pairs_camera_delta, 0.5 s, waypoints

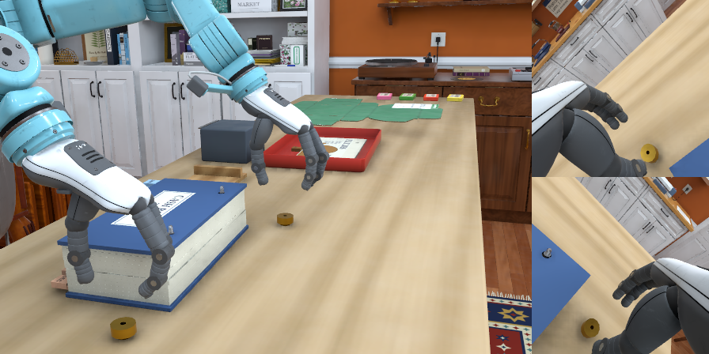R -143 96 552, 2 96 27, 95 7 -29, 57, tips 15 9 124, 24 81 126, 6 81 125. L 30 2 850, 2 96 27, -96 -6 29, 54, tips 15 -12 124, 24 -81 125, 7 -82 125. Base. Camera 309, -2 -96 -27

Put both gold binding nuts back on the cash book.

R: position x=+1 y=+23 z=+6 rotation rx=+0.1 ry=+0.0 rz=-0.2 grip=-3 thumb thumb_x=+0 thumb_y=+2 thumb_z=+0 index index_x=+0 index_y=-1 index_z=+0 middle middle_x=+0 middle_y=-1 middle_z=+0 | L: position x=+1 y=+26 z=+7 rotation rx=-0.2 ry=+0.0 rz=-0.2 grip=-1 thumb thumb_x=+0 thumb_y=-1 thumb_z=+1 index index_x=+0 index_y=+1 index_z=+0 middle middle_x=+0 middle_y=+1 middle_z=+0 | base forward=+0 left=+0 turn_left=+0.0
